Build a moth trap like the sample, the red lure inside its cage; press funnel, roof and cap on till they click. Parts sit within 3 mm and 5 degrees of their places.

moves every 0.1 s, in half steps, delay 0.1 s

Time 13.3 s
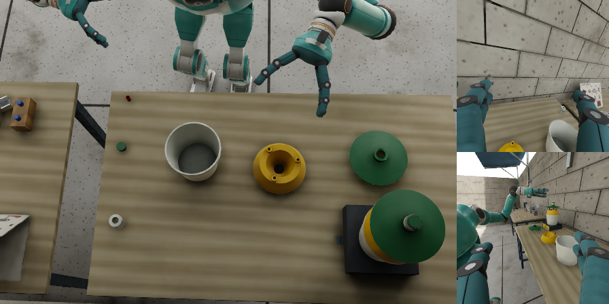C571 R418755427592507462462498408126t500425646i512574647m488574647e348810493 L527728356455509411411485544126t500575645i512426647m488426647e595781433

hold
R500494500e496490504 L500492502
R500480502498500500500e492470510 L500476504498500500500e508472510
R500462504e490450514 L502458504e511450516
R500448504498500500500e490438512 L502446504498500500500e509438516
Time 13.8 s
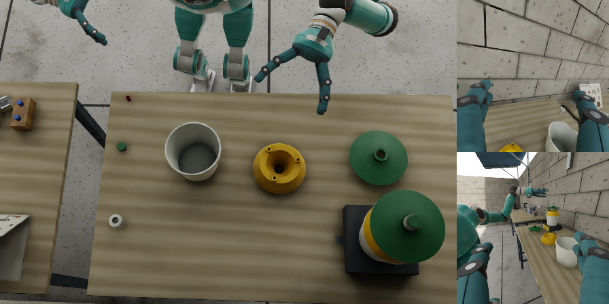C571 R418752427592506462462497408126t500425646i512574647m488574647e347807494 L527725357455508411411486544126t500575645i512426647m488426647e596778434

R502444502e492434510 L500440504e508434514
R502448502e498440510 L500448502500500500500e506440514
R500454502498500500500e502446512 L500454502e503446516
R500460500e504450512 L500458502e503450518
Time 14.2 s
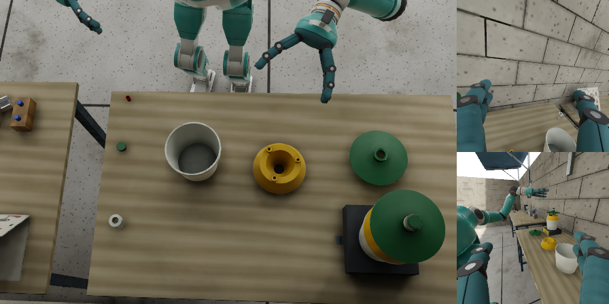C571 R418740428592506462462496408126t500425646i512574647m488574647e345794496 L527712358455507411411486544126t500575645i512426647m488426647e597764437

R500462500e504452512 L500462500500500500500e503450518
R498466500e506454514 L500468498e501456520
R498476498504500500500e509460516 L500480496502500500500e499460522
R500492494e511470518 L498498492504500500500e499470522
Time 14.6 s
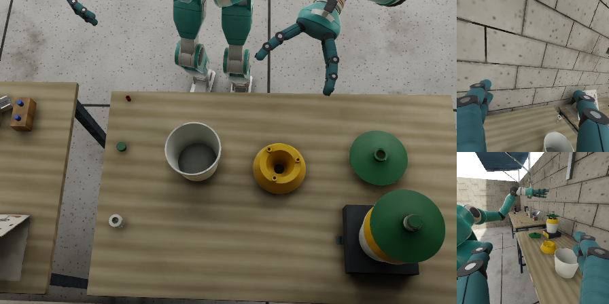C571 R418732428592506462462495408126t500425646i512574647m488574647e346784498 L527704358454506411412486544126t500575645i512426647m488426647e598753440

R500506494504500500500 L498514490504500498500e500486512
R498508496 Le500498502
hold
hold
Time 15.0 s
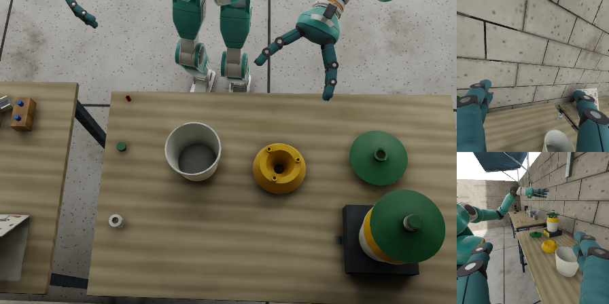C571 R418733427592506462462498407126t500425646i512574647m488574647e348780501 L527706356454509411411485544126t500575645i512426647m488426647e598750443

hold
B502498498
B508493490
R498500498 B516485479
